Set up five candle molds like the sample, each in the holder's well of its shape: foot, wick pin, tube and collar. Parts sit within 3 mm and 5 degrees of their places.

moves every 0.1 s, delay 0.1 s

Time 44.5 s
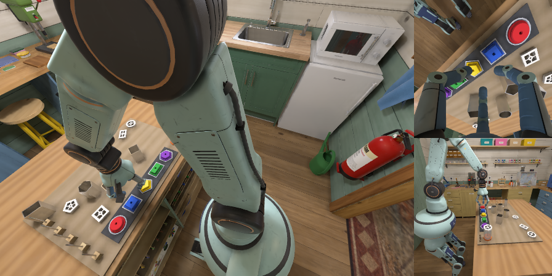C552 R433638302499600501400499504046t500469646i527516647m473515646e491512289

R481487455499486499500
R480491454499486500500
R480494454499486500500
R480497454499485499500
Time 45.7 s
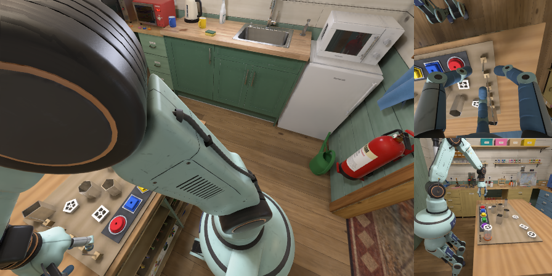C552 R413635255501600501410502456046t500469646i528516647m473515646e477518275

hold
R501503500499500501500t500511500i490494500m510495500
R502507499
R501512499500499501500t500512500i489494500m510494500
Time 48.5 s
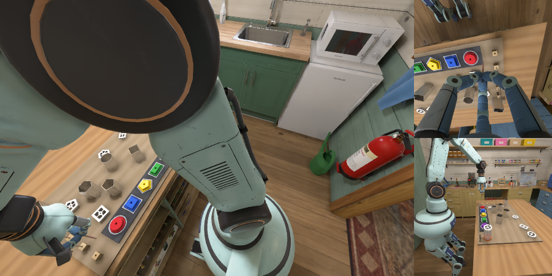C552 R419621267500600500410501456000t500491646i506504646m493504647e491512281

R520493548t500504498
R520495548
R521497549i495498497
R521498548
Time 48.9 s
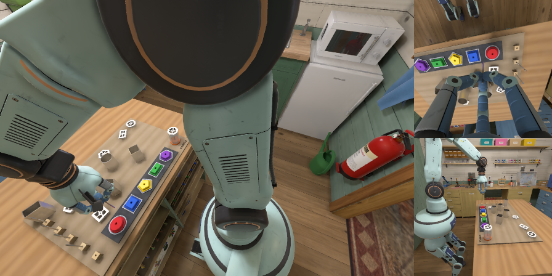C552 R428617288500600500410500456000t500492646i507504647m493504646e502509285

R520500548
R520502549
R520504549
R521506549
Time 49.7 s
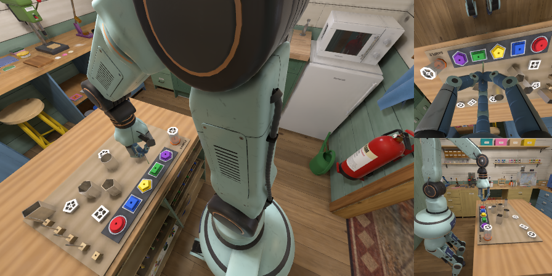C552 R447620332500600499410500456000t500492646i506504646m493504646e503509290

R518523542
R514527535
R508525522
R504519510
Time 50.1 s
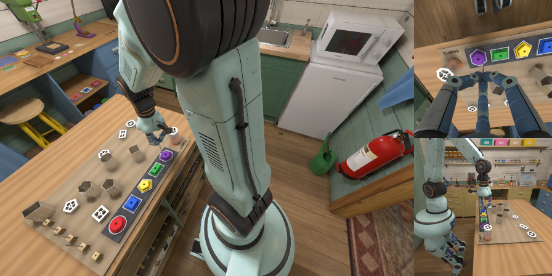C552 R454630348500600499410500456000t500492646i506504646m493504646e497512299

R502511503
Rm504497498
hold
hold
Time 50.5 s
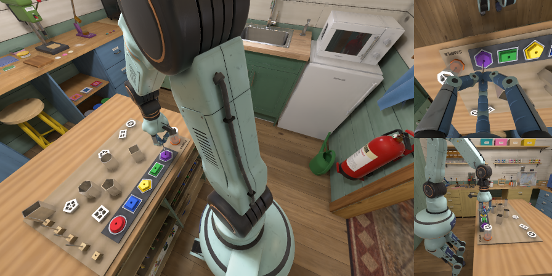C552 R454634350501600500410500456000t500492646i506504646m493504646e495513301

R499502500
R498504500
R498505500500500499500
R498505500
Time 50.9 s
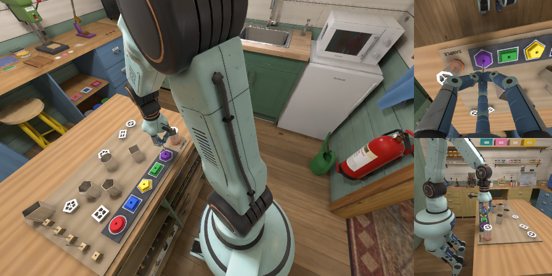C552 R454635350501600500410501456000t500492646i506504646m492504646e495513301

R498505499
R498505500
R499506500
R500506500
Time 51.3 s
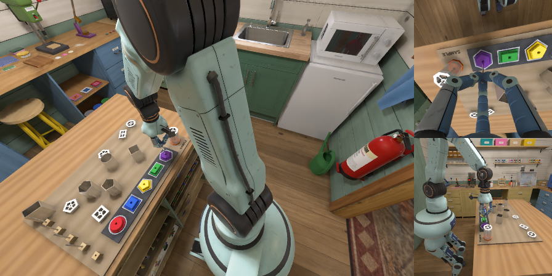C552 R453637350502600500410501456000t500492646i506504646m492504646e493514302

R500506500
R500505500
R500505500
R500506500
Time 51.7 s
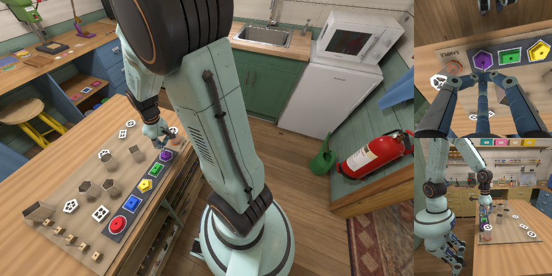C552 R453640350502600500410501456000t500492646i506504646m492504646e492515304

R500506500
R501504500
hold
hold
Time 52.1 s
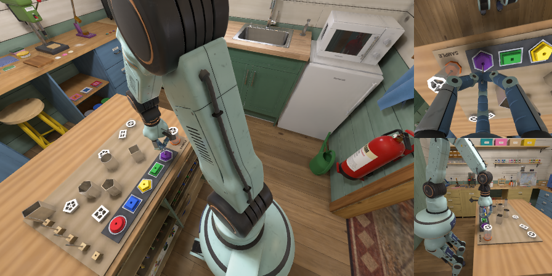C552 R453642350502600500410501456000t500492646i506504646m492504646e491515305

R500500500
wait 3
Ri496498498m506497497
hold
Rt500502499i498499499m503498498
R500500500t500501500i499500500m500499500
R500499500t500498500i501501500m498501500
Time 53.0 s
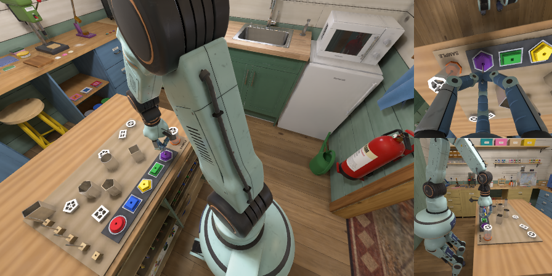C552 R453642350502600500410501456001t500492646i507504646m492504646e491515305

Rt500496500i503502500m496502500
R500496500t500491500i508505500m493504500
R500489500i508504500m493504500
R500482500m495503500
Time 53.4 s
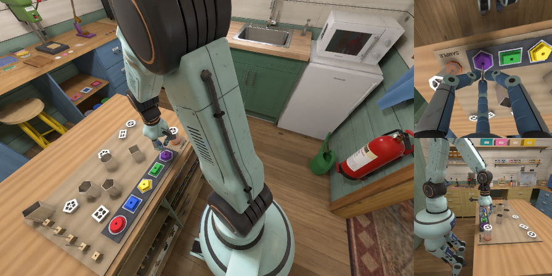C552 R453639350502600500410501456015t500484646i513508646m486507646e492515303

R499476499
R496475494
R490478484500498500500
R483483473500497500500
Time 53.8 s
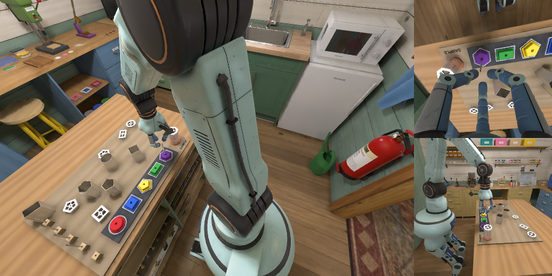C552 R452630348501600500411501455020t500482647i515509646m484509646e496512299

R478488464499496500500
R474490458499495500500
R473493457499495500500
R473495457499495500500
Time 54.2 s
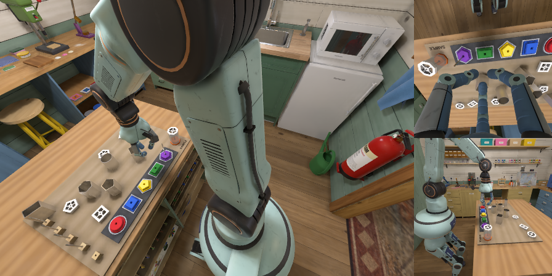C552 R442625332502600500414502450020t500482647i516509646m484509646e499511293

R473497456499495500500
R473498456499495501500
R473499457499495501500
R474500457499495501500
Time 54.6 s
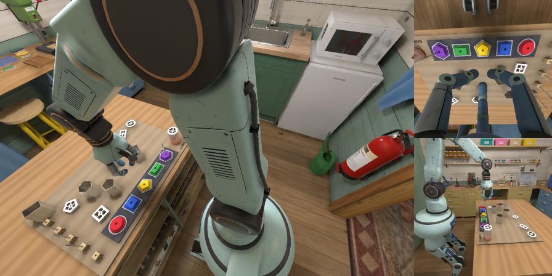C552 R429623311502600501418502442020t500482647i516509646m484509646e496511289

R473502456499495500500
R473502457499496500500
R473503457499496501500
R474505457499495501500
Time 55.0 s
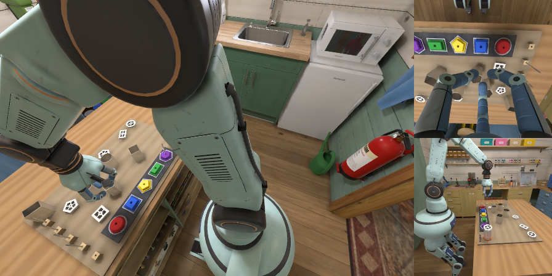C552 R418624292502600501422502437020t500482647i516509646m484509646e489513286

R473506456499495501500
R473507457499495500500
R474509458499495500500
R476512460499495501500
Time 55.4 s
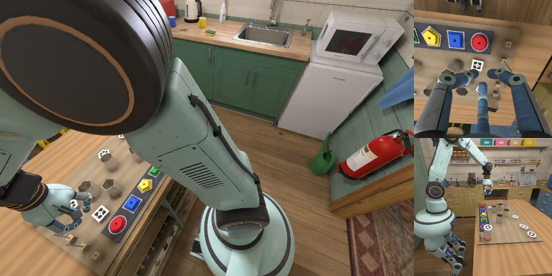C552 R408627276502600501427502432020t500482647i516509646m484509646e481516283

R477515463499495501500
R482517472
R489516484500498500500
R495512492
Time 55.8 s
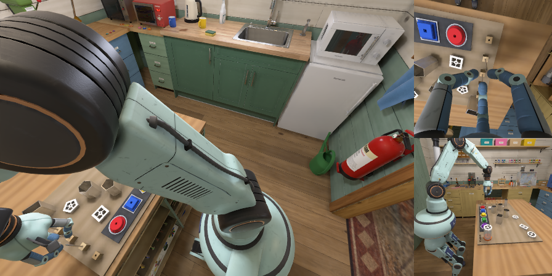C552 R399634261502600501431502428020t500482647i516509646m484509646e468523276

R499506497
hold
hold
hold
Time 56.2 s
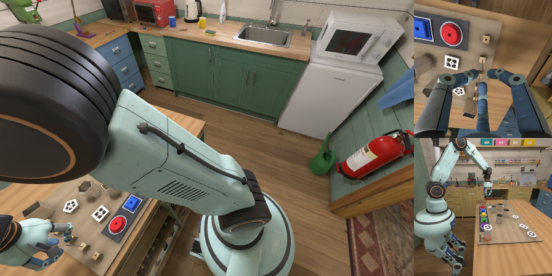C552 R398636260502600501431501427020t500482647i516509646m484509646e467524276

R500511501499500501500t500505500i496498500m504498500
R500521502
R500520502t500505500i496498500m504498500
R500515501t500505500i496498500m504498500
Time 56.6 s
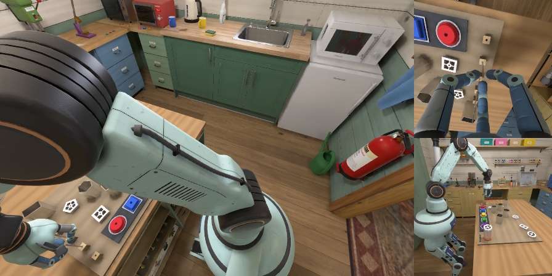C552 R398642261501600500431500427012t500487647i512507647m487507647e465526276

R500508500t500505500i496498500m504498500
Rt500505500i496497500m504498500
Rt500505500i496497500m505498500
Rt500505500i495497500m505497500
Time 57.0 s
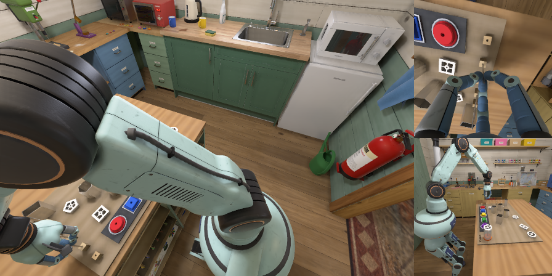C552 R398644261501600500431500427002t500492647i508505647m491505647e464526276

Rt500501499i498499499m501499499
Rt500504497i494497496m505497496
hold
R500499500
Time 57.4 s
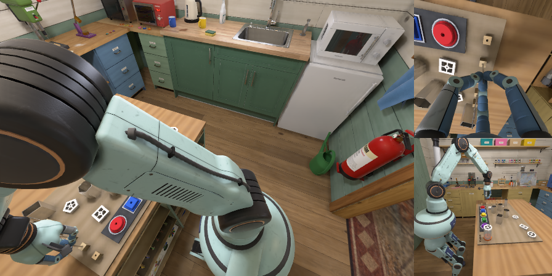C552 R398644261501600500431500427000t500493646i507504647m492505647e464526276

R500492500
R500482500t500503499
R501470500
R502462502
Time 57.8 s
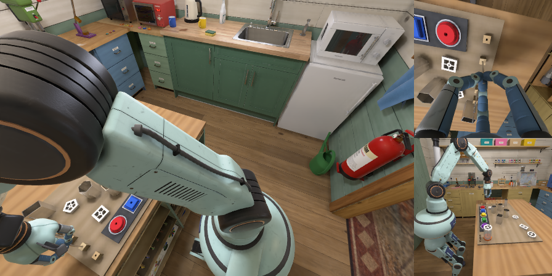C552 R398636261500600500431500427000t500493647i507504646m492505646e468524276

R507462510
R513466520
R520474531
R526481540
